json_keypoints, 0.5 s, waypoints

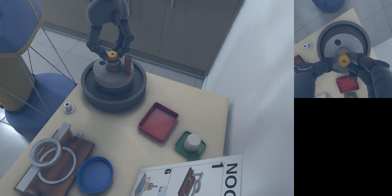R 605 -393 176, -1 0 -100, 81 58 -1, 23, tips 0 -23 176, 15 22 178, -15 22 178. Camera 678 -870 577, 7 60 -80, 100 -2 8
{"arm": {"points": [606.1, -392.6, 296.3, 588.0, -405.4, 176.5, 622.9, -380.6, 176.2], "thumb": [0.0, -23.2, 176.4], "index": [15.2, 22.0, 177.9], "middle": [-15.2, 22.2, 177.7]}}

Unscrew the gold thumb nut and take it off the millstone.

{"arm": {"points": [608.5, -394.1, 296.8, 608.5, -408.0, 176.8, 607.5, -381.1, 176.7], "thumb": [0.0, -14.0, 173.2], "index": [15.2, 15.5, 175.9], "middle": [-15.2, 16.0, 175.6]}}
